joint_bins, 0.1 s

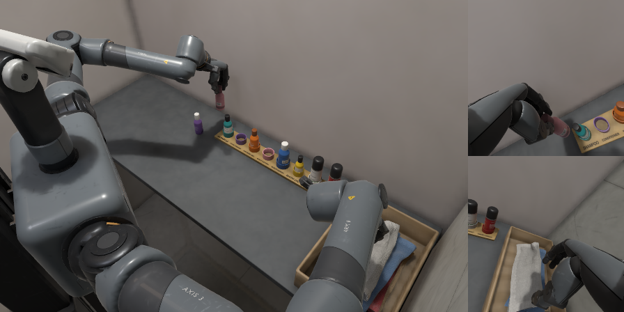R joints 91 88 -95 109 -108 52 -124, 568 -259 207, -1 -2 -100, 99 -11 -1, 58, tips 17 9 124, 27 84 125, 6 84 125, -16 84 121. L joints 16 96 -24 124 54 -68 78, 539 405 219, -1 0 -100, -86 -50 0, 11, tips 17 -33 123, 25 -61 124, 6 -60 125, -13 -55 121. Torso joints 668. Base. Camera 150 -534 933, 29 63 -72, 89 -46 -4

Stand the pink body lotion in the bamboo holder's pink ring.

128 128 128 128 128 128 128 154 128 128 128 128 128 128 128 128 128 128 128 128 135 120 124 128 125 123 127 0 128 128 128 128 128 128 128 128 128 128 128 128 128 128 128 128
